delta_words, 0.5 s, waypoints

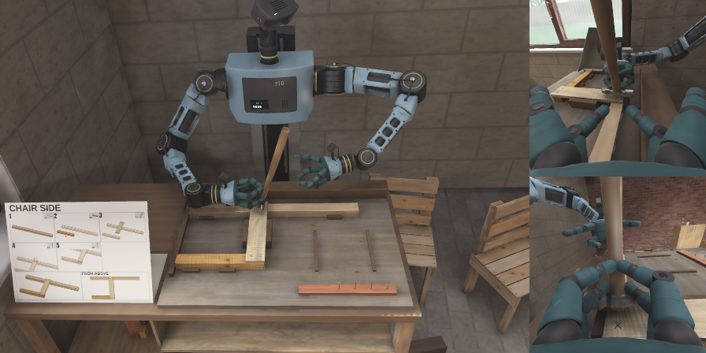R -69 964 1157, 100 -2 -1, -1 6 -100, 0, tips 19 -9 126, 19 6 127, -19 16 130, -19 -18 131. L 67 924 1185, -98 12 -16, -16 5 99, 112, tips 19 91 117, 19 -91 117, -19 -20 131, -19 20 131. Base. Camera 1083, -4 61 79, 100 6 0

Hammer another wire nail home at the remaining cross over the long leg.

R left 1 up 5 near 2 tipaway 0 open 1t500517493i500474483m500463479r500538478 L down 1 near 1 tipaway 0t500500500i500501499m500500500r500500500 B500500500
